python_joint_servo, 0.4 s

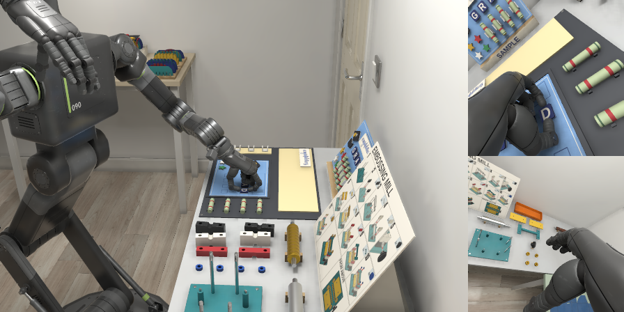R joints 115 58 -54 82 -101 114 -161, 425 -408 548, -1 0 -100, 100 0 -1, 96, tips 15 -12 123, 21 106 124, 4 106 125, -13 107 122, -28 104 102. L joints 18 34 -36 111 6 -85 62, 447 231 -4, 1 0 -100, -93 -37 -1, 11, tips 17 -28 107, 18 -64 108, 6 -45 63, -11 -43 56, -22 -42 51. Torso joints 348. Base. Camera 1080 -1048 818, -42 80 -44, 89 45 -2
right.servo_j([2.001, 1.018, -0.935, 1.426, -1.763, 1.992, -2.813])
right.gripper.move(0.096)
right.move_thumb(0.015, -0.012, 0.123)
right.move_index(0.021, 0.106, 0.124)
right.move_middle(0.004, 0.106, 0.125)
right.move_ring(-0.013, 0.107, 0.122)
right.move_little(-0.028, 0.104, 0.102)
left.servo_j([0.319, 0.596, -0.627, 1.930, 0.100, -1.476, 1.080])
left.gripper.move(0.011)
left.move_thumb(0.017, -0.028, 0.107)
left.move_index(0.018, -0.064, 0.108)
left.move_middle(0.006, -0.045, 0.063)
left.move_ring(-0.011, -0.043, 0.056)
left.move_little(-0.022, -0.042, 0.051)
torso.move(0.348)
base.move(0.000, 0.000, 0.000)

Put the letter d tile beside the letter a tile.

left.servo_j([0.318, 0.595, -0.629, 1.928, 0.100, -1.474, 1.079])
left.gripper.move(0.020)
left.move_thumb(0.016, -0.023, 0.107)
left.move_index(0.017, -0.071, 0.108)
left.move_middle(0.006, -0.044, 0.069)
left.move_ring(-0.011, -0.042, 0.060)
left.move_little(-0.022, -0.041, 0.052)
